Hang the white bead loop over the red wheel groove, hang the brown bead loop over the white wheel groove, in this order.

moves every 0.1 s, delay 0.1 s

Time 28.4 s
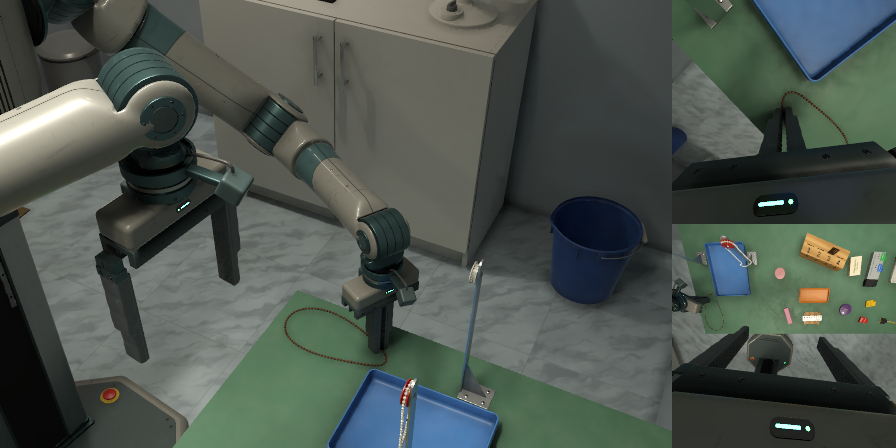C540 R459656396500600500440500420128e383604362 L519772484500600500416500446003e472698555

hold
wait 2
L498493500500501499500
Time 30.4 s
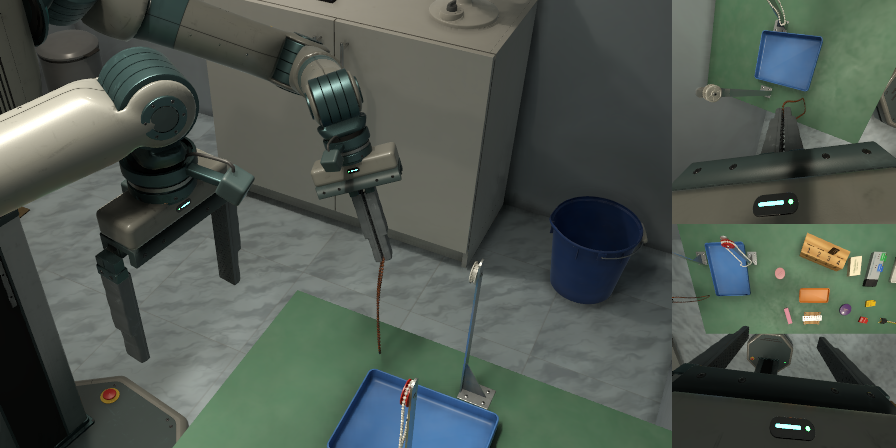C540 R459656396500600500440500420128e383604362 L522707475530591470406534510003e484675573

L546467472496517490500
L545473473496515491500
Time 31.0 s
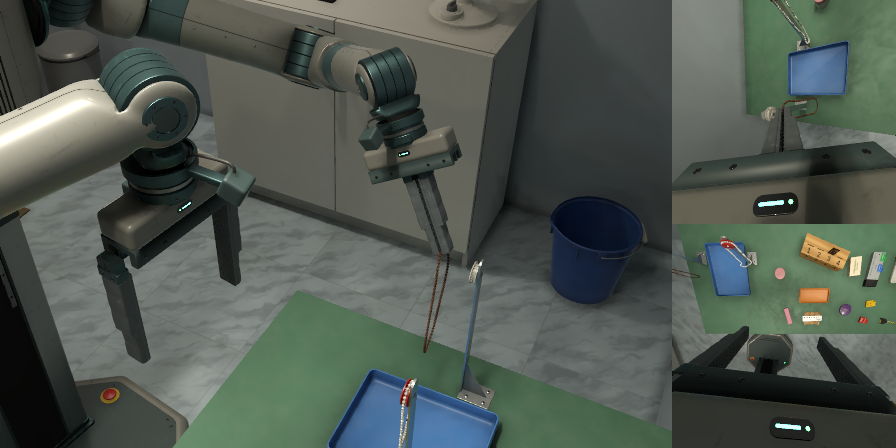C540 R459656396500600500440500420128e383604362 L542696464533585458416547529003e489669566

L505496496499502498500
hold
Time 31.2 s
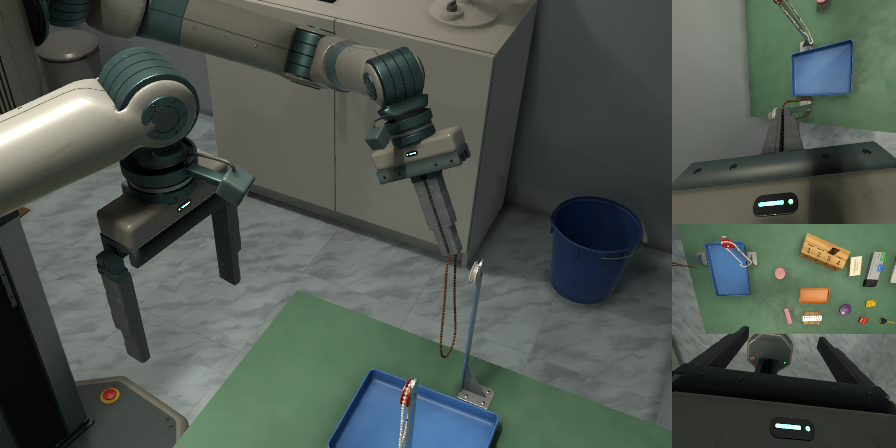C540 R459656396500600500440500420128e382604362 L543695463533584457417548530003e490669565

hold
hold
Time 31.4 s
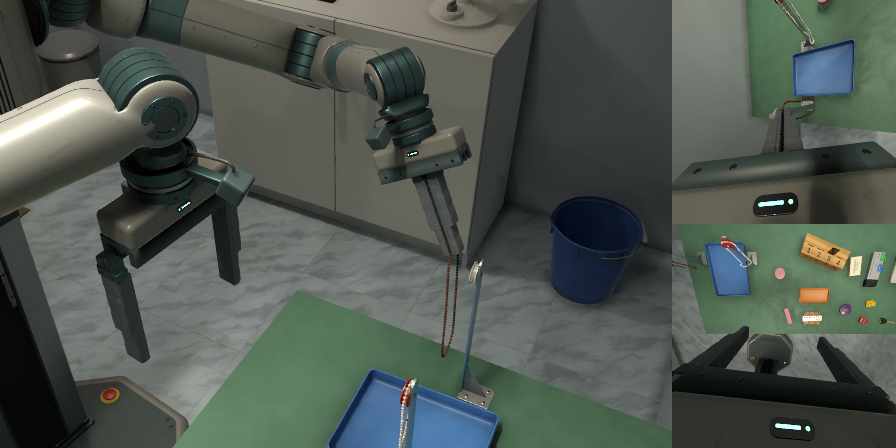C540 R459656396500600500440500420128e382604362 L543695463533584456418548530003e489669565

hold
hold
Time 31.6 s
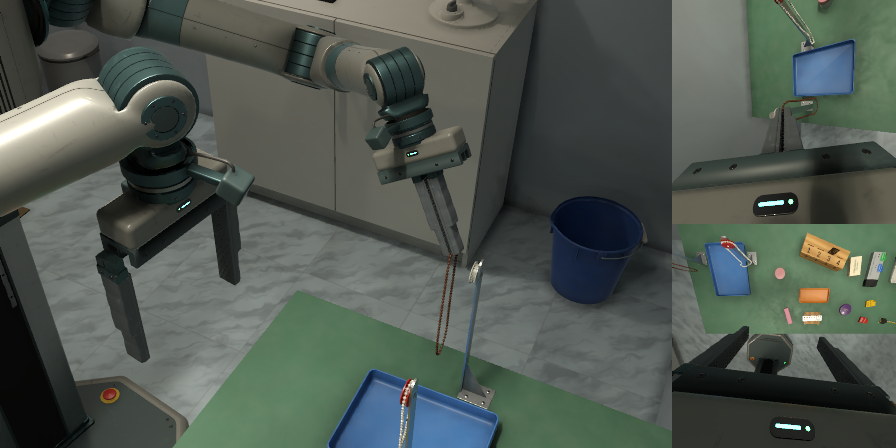C540 R459656396500600500440500420128e382604362 L543695463533584456418548530003e489669565

hold
hold
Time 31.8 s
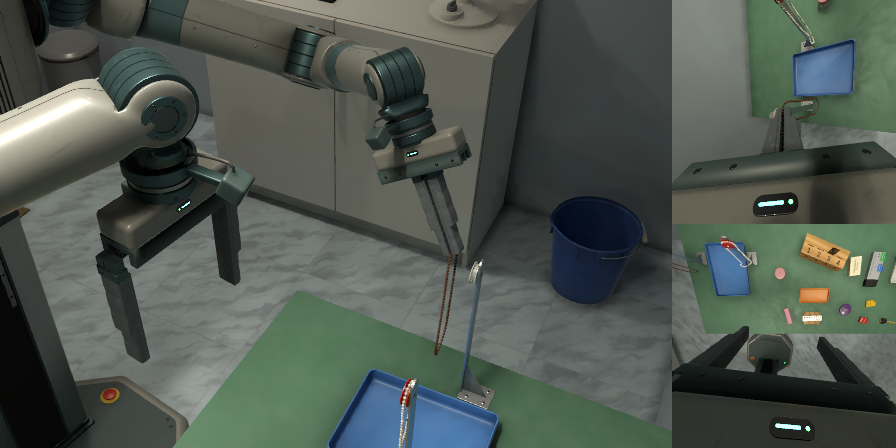C540 R459656396500600500440500420128e382604362 L543695463533584456418548530003e489669565

hold
hold
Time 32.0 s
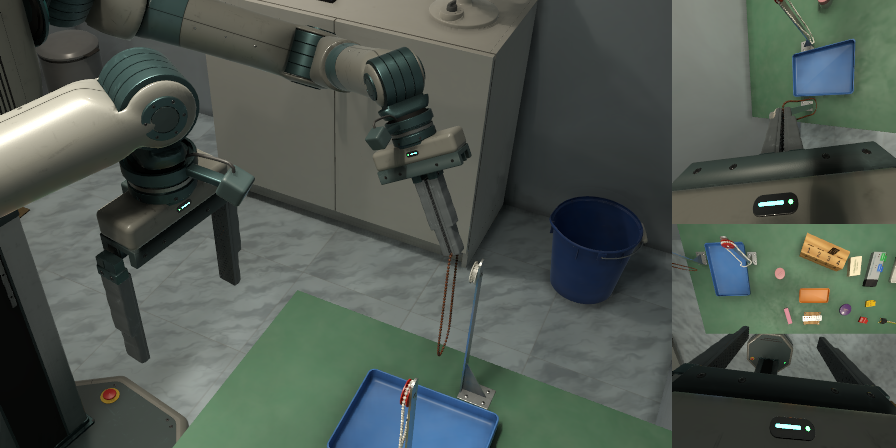C540 R459656396500600500440500420128e382604362 L543695463533584456418548530003e489669565

hold
L504499498
L510499495
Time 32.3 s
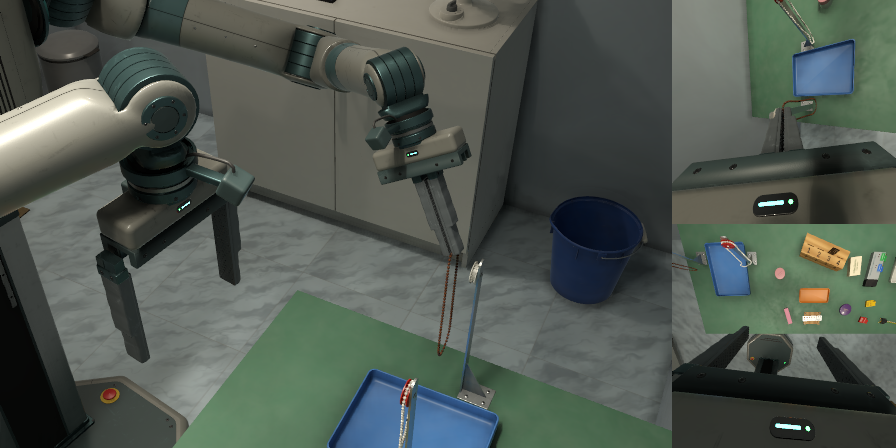C540 R459656396500600500440500420128e382604362 L544695463533584456418548530003e489669565

L516499493
L518499493
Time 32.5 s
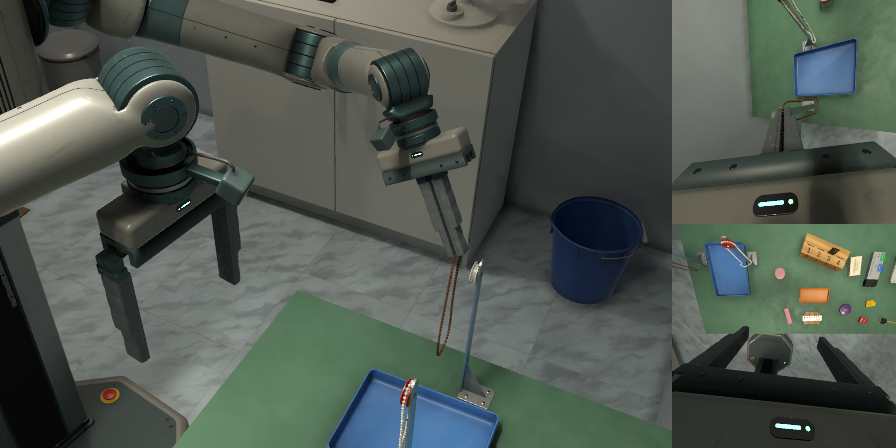C540 R459656396500600500440500420128e382604362 L546695461533584456417548530003e490668563

L518498497499500500500
L515498503497500501500
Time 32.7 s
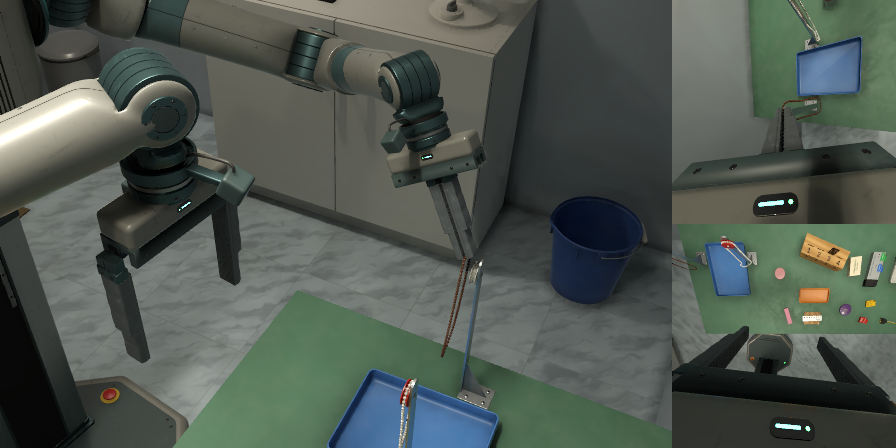C540 R459656396500600500440500420128e382604362 L550695460533584456417548530003e491668561

L513499511495500502500
L511501517493500503500
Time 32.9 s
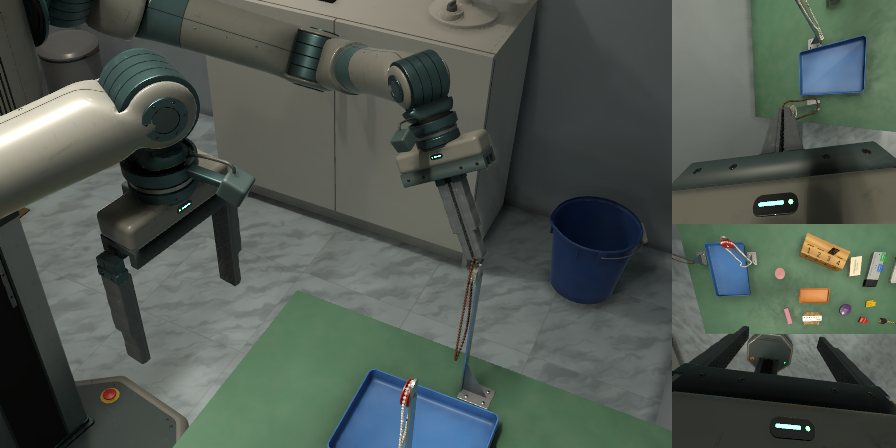C540 R459656396500600500440500420128e382604362 L552695462532583454417547529003e491668562

L509504519491500504500
L508508518490500505500
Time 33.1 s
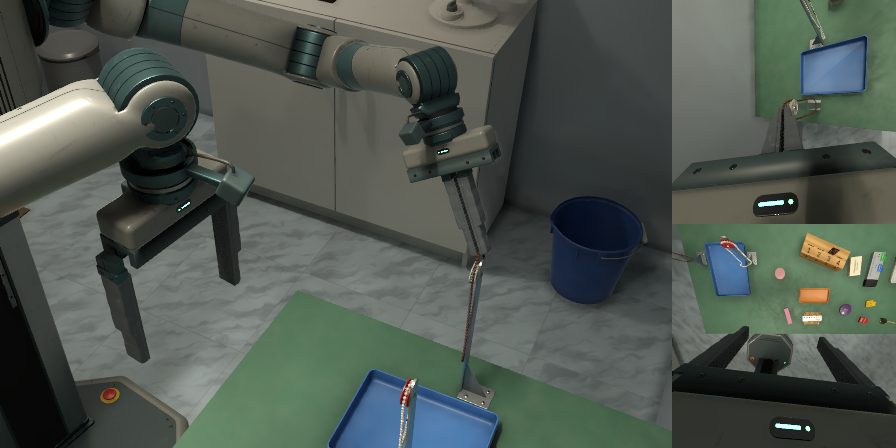C540 R459656396500600500440500420128e382604362 L554696465530582450416547527003e490668566

L506513515489499505500
L504516511490500505500
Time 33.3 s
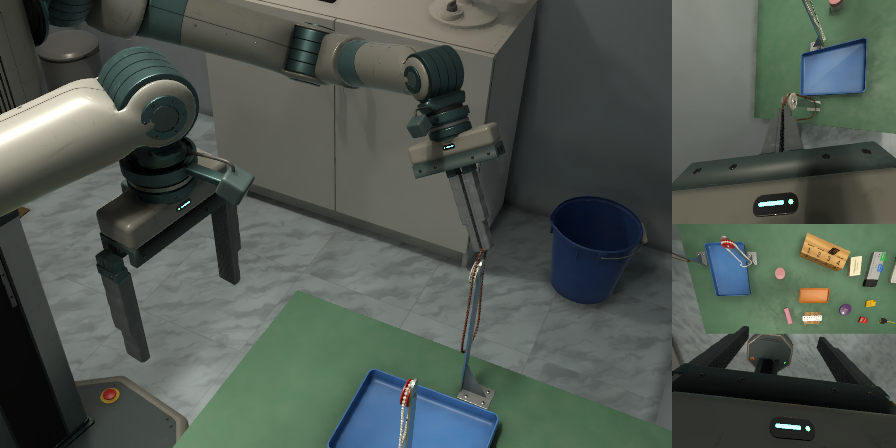C540 R459656396500600500440500420128e382604362 L556698468527579446414546524003e488670569

L502517507491500504500
L501515504493500503500
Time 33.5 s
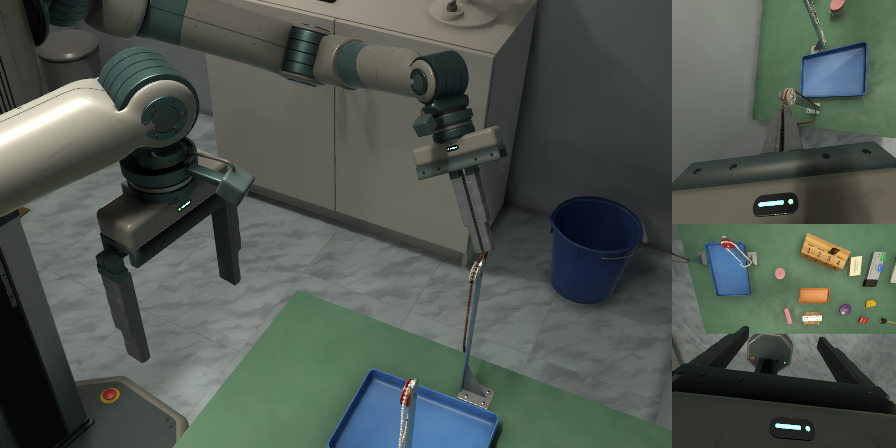C540 R459656396500600500440500420128e382604361 L557701469525577441413544521003e486672572

L499510501495499502500
L499504500
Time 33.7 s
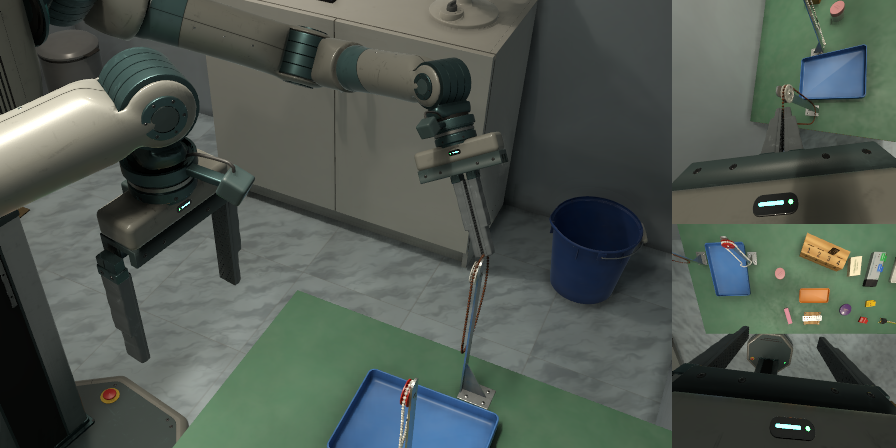C540 R459656396500600500440500420128e382604361 L557704469524575439412544519003e485673573

hold
hold
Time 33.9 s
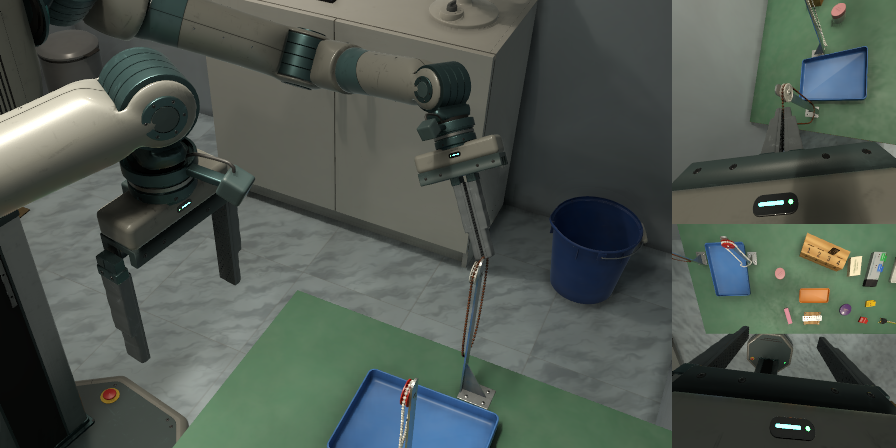C540 R459656396500600500440500420128e382604361 L557704469524575438412544518003e485674573

hold
hold
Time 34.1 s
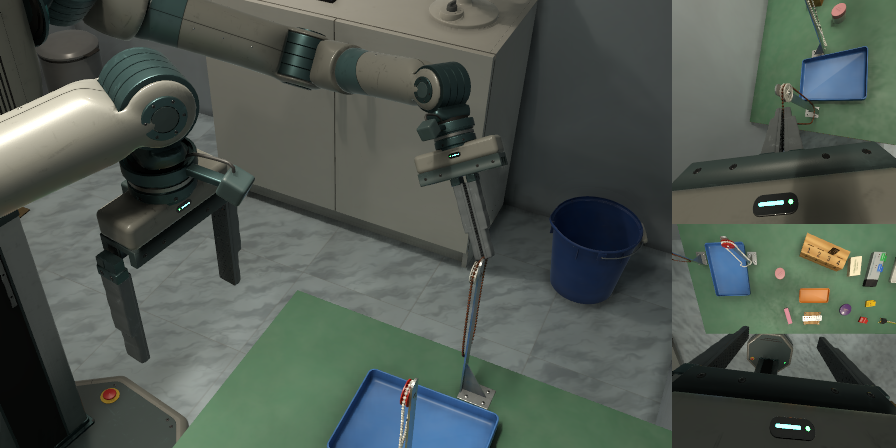C540 R459656396500600500440500420128e382604362 L557704469524575438412544518003e485674573

hold
L498498500500501500540
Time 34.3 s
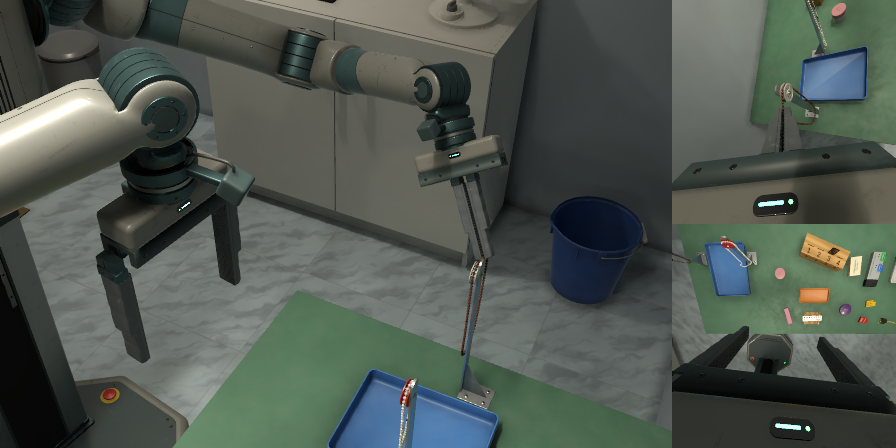C540 R459656396500600500440500420128e382604362 L557704469524575438412544518003e485674573

L498498500500501500540
L498499500500500500540
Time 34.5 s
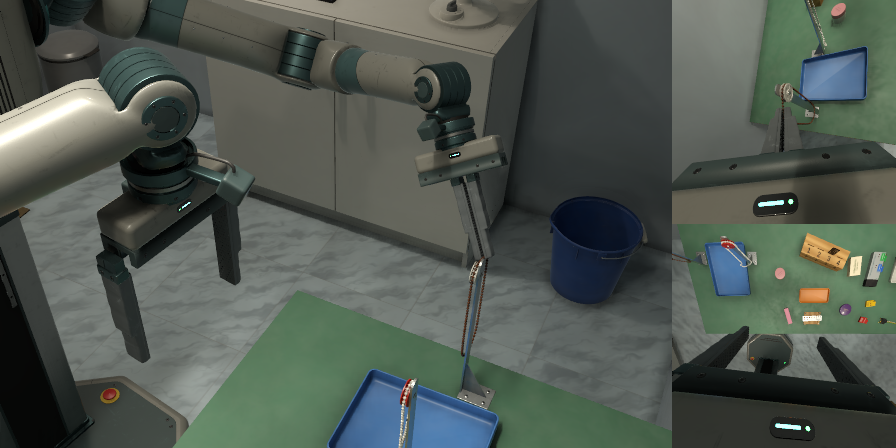C540 R459656396500600500440500420128e382604362 L557704469523575438412543519033e485674573

L498499500500500500527
hold
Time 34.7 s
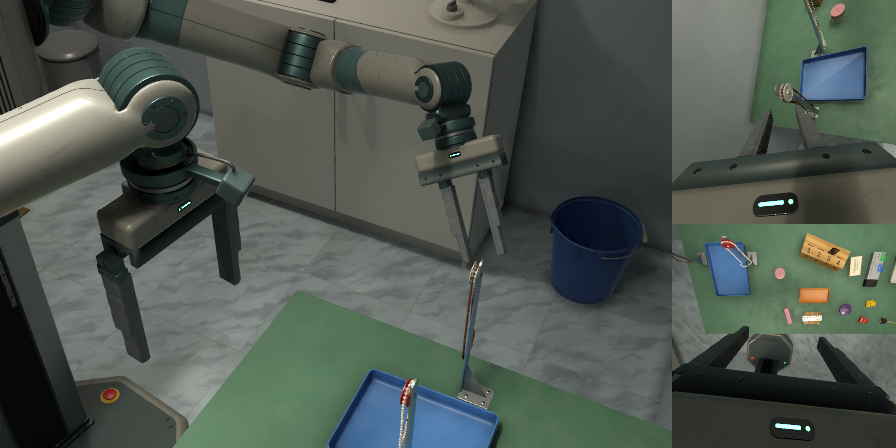C540 R459656396500600500440500420128e382604362 L557704470524575438412543519051e485674573

hold
hold
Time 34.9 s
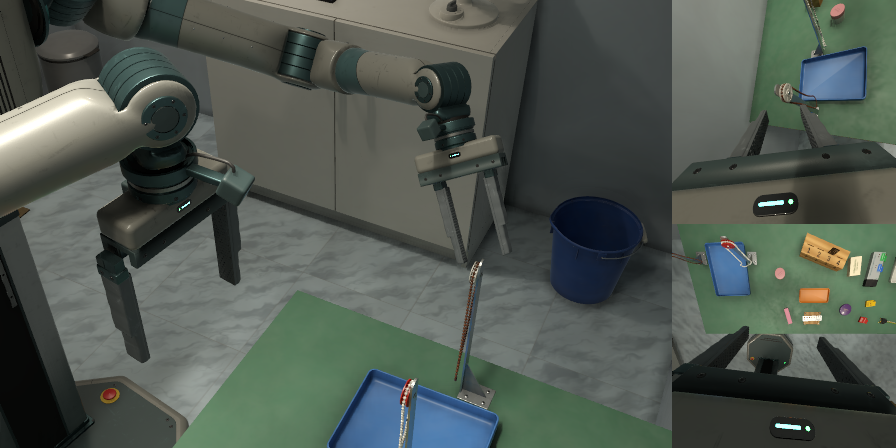C540 R459656396500600500440500420128e382604362 L557704469523575438412543519060e485674573

L498496501
L496494503
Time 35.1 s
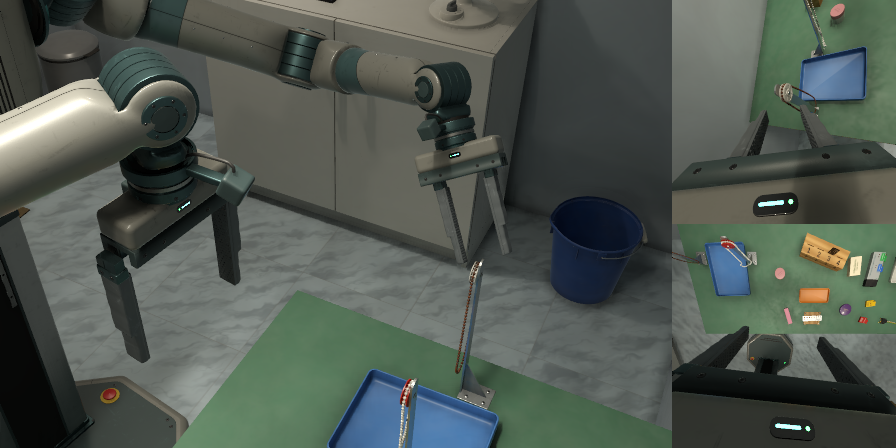C540 R459656396500600500440500420128e382604362 L557704470523575438412543519060e485674573

L494492506
L491492509
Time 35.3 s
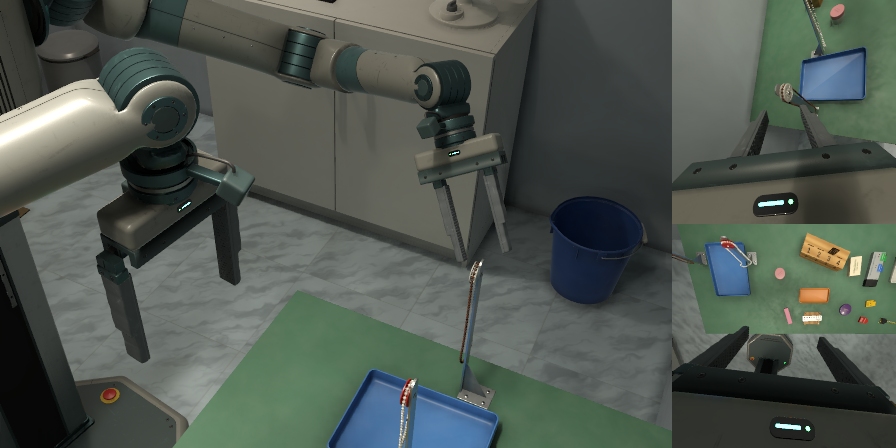C540 R459656396500600500440500420128e382604362 L556703470523575438412543519060e485673574

L486490516
L480488522500499499500
